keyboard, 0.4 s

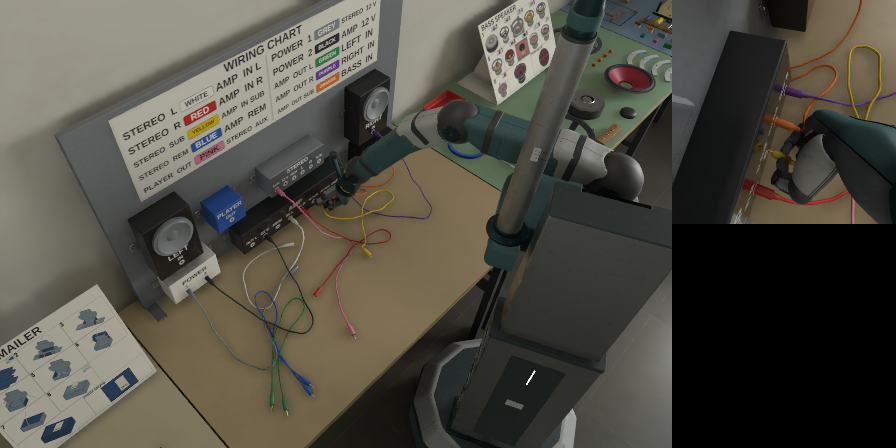R -59 1280 1135, -82 56 -7, 49 77 41, 0, tips 16 36 106, 19 56 108, 6 45 63. Base. Camera 1326, 0 77 64, 100 0 0

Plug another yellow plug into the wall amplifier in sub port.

> r1 w1 e6 j7
